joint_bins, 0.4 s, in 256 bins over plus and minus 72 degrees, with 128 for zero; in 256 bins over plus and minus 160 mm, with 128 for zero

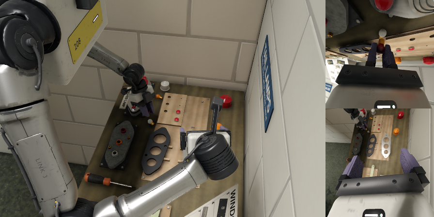R joints 20 30 -27 110 -91 86 -61, 407 -102 378, -21 80 -56, 97 25 -1, 94. L joints -42 15 -3 107 -154 43 -36, 160 258 67, 35 -23 -91, 56 83 0, 18. Torso joints 691. Camera 423 -656 1010, -15 70 -70, 98 20 -1

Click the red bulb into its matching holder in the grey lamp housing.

128 128 128 128 128 128 128 255 120 132 113 134 123 124 115 0 128
